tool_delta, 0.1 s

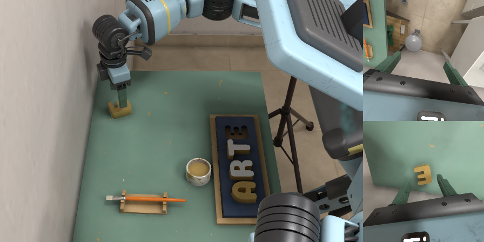R -156 948 975, 2 100 1, 40 0 -92, 67. L 124 686 275, 0 100 0, 2 0 -100, 110. Base. Camera 1016, 1 73 68, 100 -2 0

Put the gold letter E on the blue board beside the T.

R500499502500499500500 L500500500 B500500500
